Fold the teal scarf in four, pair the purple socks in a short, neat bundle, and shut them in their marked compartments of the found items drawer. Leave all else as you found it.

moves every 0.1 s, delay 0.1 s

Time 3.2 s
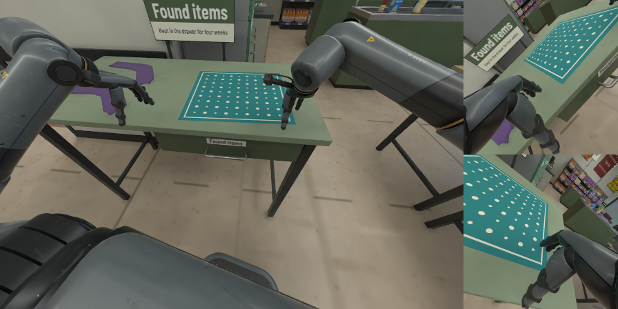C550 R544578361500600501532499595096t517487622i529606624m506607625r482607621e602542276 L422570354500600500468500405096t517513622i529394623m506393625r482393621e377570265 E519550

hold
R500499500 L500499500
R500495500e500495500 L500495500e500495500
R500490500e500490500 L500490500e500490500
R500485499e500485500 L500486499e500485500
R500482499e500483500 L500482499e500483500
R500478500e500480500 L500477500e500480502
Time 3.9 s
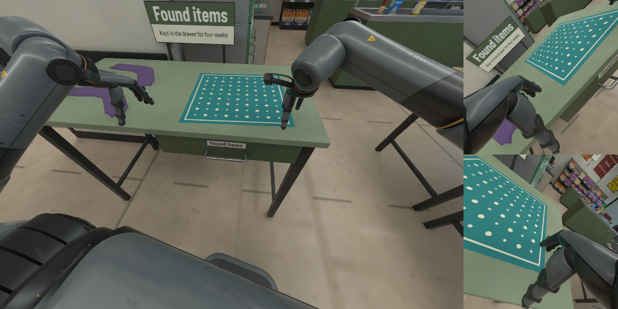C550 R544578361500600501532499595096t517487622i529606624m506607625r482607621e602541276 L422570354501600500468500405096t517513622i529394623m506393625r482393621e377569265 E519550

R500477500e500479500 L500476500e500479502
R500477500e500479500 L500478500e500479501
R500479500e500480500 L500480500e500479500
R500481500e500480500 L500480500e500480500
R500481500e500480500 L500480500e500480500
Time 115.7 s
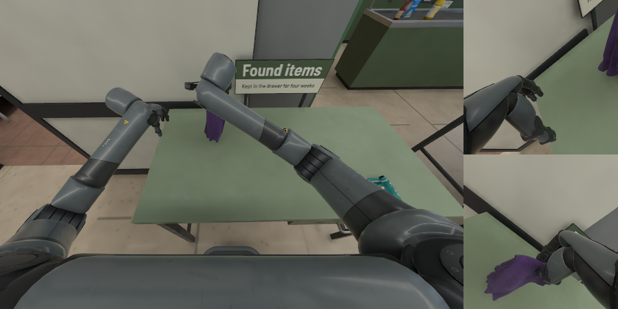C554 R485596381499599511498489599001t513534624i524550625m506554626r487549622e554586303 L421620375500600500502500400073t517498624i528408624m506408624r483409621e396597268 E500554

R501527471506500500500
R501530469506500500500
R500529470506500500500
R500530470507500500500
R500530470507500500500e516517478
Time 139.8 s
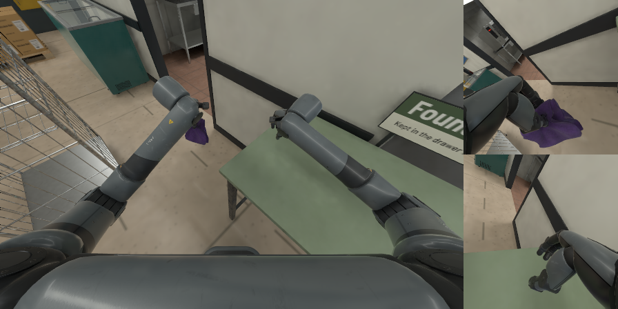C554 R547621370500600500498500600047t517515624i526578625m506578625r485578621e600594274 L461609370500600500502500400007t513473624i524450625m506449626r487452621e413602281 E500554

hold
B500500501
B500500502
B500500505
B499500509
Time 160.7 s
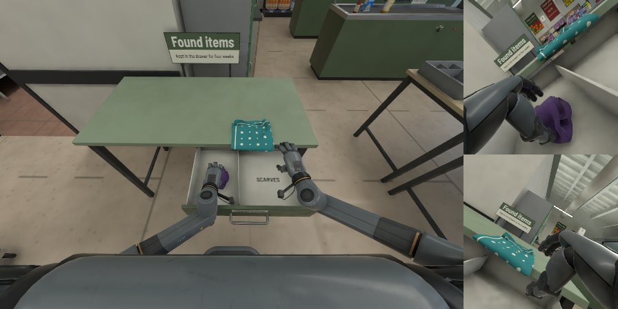C554 R550638348482569570496428570072t517502623i528591624m506591624r483591621e617586241 L481671339500592539499539408073t517499623i528409624m506409625r483408621e415617239 E500554

L500470496
L500466499501500500500
L500460505506500500500e495498503
R499500500 L501455510510500500500e495498507
R496502505 L510460517513501499500e501500511
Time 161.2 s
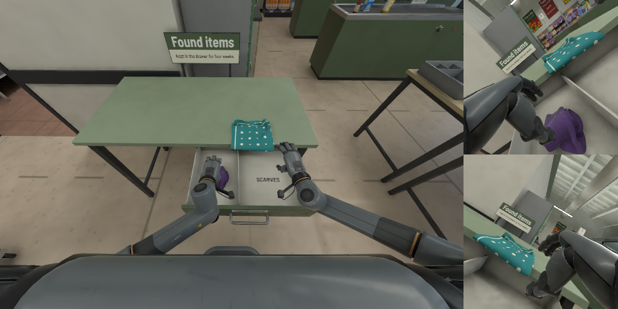C554 R550638348481569570496428570072t517502623i528591624m506591624r483591621e617586241 L481653338501592538498538408073t517498623i528409624m506409625r483408621e412616238 E500554

R492505512 L520470524515503497500
R489508518 L529486529514505495500
R487509521 L534501531513506494500
R486509521 L536510530512507494500e520504527
R487508520 L535512528511507495500e519501530
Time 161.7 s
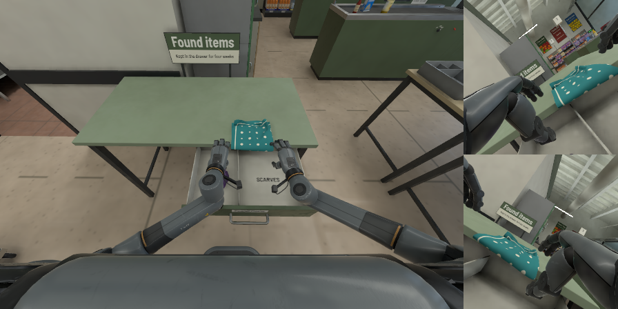C554 R545641355481569570496428570072t517502623i528591624m506591624r483591621e613592246 L493640352509580560496560420073t517498623i528409624m506409625r483408621e418618247 E500554

R489506516 L529510523509506495500e516499527
R491505512 L522508517506504496500
R495503506 L512505510503503498500
hold
hold
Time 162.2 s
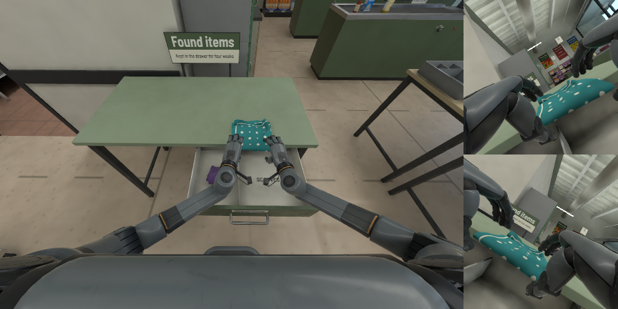C554 R540644363482569570496428570072t517502623i528591624m506591624r483591621e607598252 L507644363520569569494571430073t517498623i528409624m506409625r483408621e426617259 E500554

L500500499
R500500501
R500506505 L500506504
R500513510 L500513510
R500514515 L500514515
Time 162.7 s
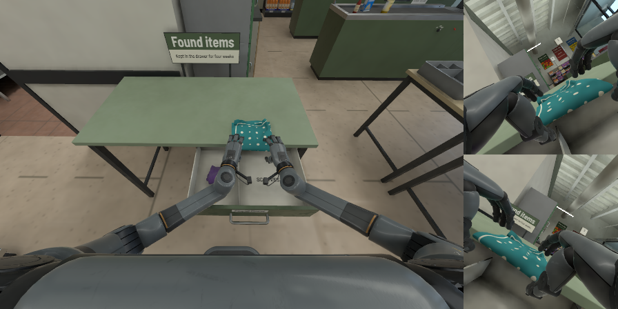C554 R540645364482569570496428570072t517502623i528591624m506591624r483591621e606598253 L507645364520569569494571430073t517498623i528409624m506409625r483408621e426617260 E500554

R500510519 L500510518
R500505520 L500504520
R500499519 L500499519
R501495516 L500495516
R501492513 L500492513
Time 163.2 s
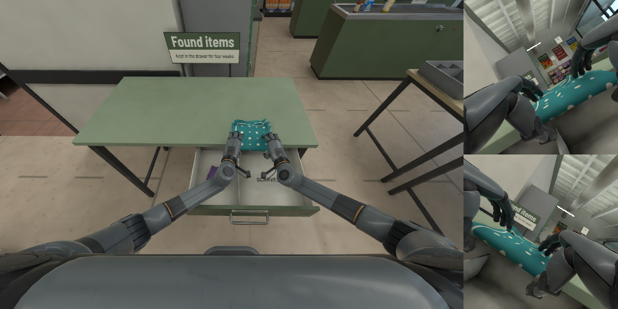C554 R540649373481569570496428570072t517502623i528591624m506591624r483591621e602600260 L507650374520569569494571430073t517498623i528409624m506409625r483408621e429615267 E500554

R500493508 L500494508
hold
L500499500
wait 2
R500500500
Rt500508500i499494500m500495500r501495500 Lt500494501i499507501m500505500r500504500
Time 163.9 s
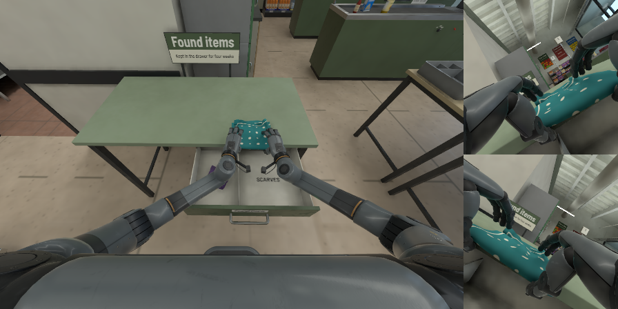C554 R540647377482569570496428570072t517502623i528591624m506591624r483591621e601600262 L507647378520569569494571430073t517498623i528409624m506409625r483408621e430615270 E500554

R500500499 L500500499
Ri499494500m500495500r500495500 L500500498t500495500m500505500r500504500
R500499498t500506500i499494500m500495500r500495500 L500500498i500504500m500505500r500505500
R500499498i499495500m500495500r500495500 L500500498t500498500i500504500m500505500
R500500498t500505500i499495500m500495500r500495500 Lt500496500m500505500r500505500
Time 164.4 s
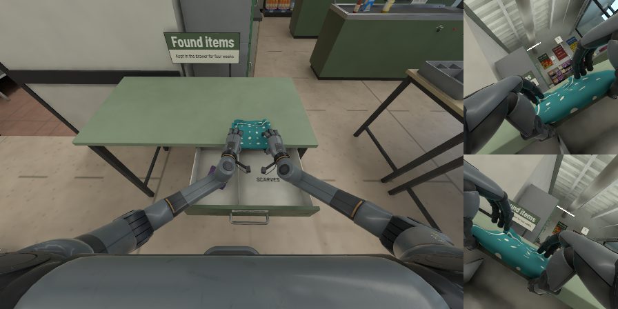C554 R540647377482569570496428570056t517511623i527582624m506584624r484584621e601600262 L507647377520569569494571430059t517492624i527417625m506416625r484414621e430615269 E500554

Rt500504500i500495500m500495500r500495500 L500500499i500504500m500505500r500505500
R500500498t500504500i500495500m500495500r500495500 L500500498t500496500i500505500m500505500r500505500
R500499498t500503500i500495500m500495500r500495500 Lt499496500i500505500m500506500r500505500
Rt500504500i500495500m500495500r500495500 L500500498t499496500i499506500m500506500r500505500
R499499499i500496500m500495500r500495500 Lt500496500i499506500m500506500r500505500
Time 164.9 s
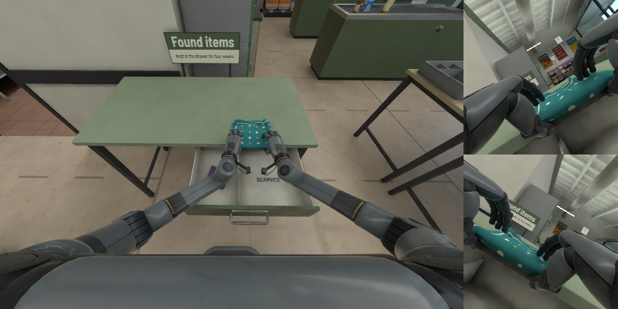C554 R540647376482569570496428570042t517517623i526575624m506576624r485576621e602600261 L507647376521569569494571430046t517487624i526423625m506424625r485422621e430615269 E500554

R499500498t500504500i500496500m500495500r500495500e502497502 L500500498t500496500i499506500m500506500r500505500
R500500498t500503500i500496500m500495500r500495500e502497501 Lt500496500i499507500m500506500r500505500
R501499499t500504500i500496500m500495500r500495500 L499500498t500495500i499507500m500506500r500505500
R500500498i500496500m500495500r500495500 Lt500495500i499507500m500506500r500506500
R500500498t500504500i500496500m500495500r500495500 L500500498t500495500i499507500m500506500r500506500
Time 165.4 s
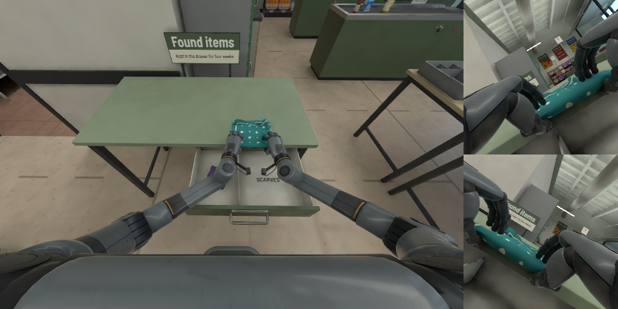C554 R540647375481569570496428570030t517522623i525568624m506569624r485569621e602599261 L507648375520569569494571430030t517481624i525434625m506433625r485429621e430615268 E500554

R500500498t500504500i500496500m500495500r500495500 Lt500494500i499507500m500506500r501506500
Rt500504500i500496500m500495500r500495500 L500500498t500494500i499507500m500506500r501506500
R500499499t500504500i500496500m500495500r500495500 Lt500494499i499507499m500506499r501506500
R500499498t500504500i500496500m500495500r500495500 L500500498t500494499i499508499m500506499r501506500
Rt500504500i500495500m500495500r500495500 Lt500495500i499507500m500506500r501506500
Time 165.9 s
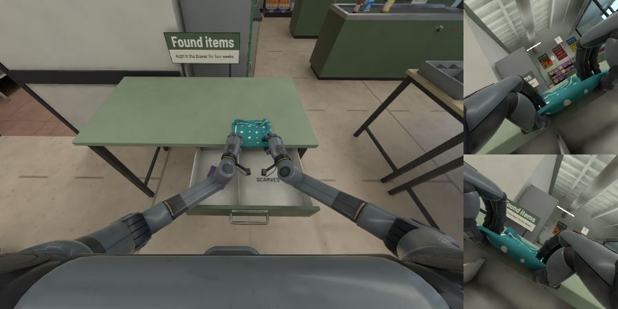C554 R540647374482569570496428570018t517527623i525562625m506561624r486561621e603599260 L507648374520569569494571430012t517472623i524444625m506443625r486439621e429615267 E500554

R500499498t500504500i500495500m500495500r500495500 L500500499t500496500i499505499r501506500
Rt500504500i500495500m500495500r500495500 L499500499t500496500i500505499m500505500r501506500
R499500498t500504500i500495500m500495500r500495500 L499500498t500495500m500506500r501506499
Rt500504500i500495500m500495500r500495500 L500500498t500495500r501506499
R500500498t499505500i500495500m500495500r500495500 L500500498t500494500r500505500
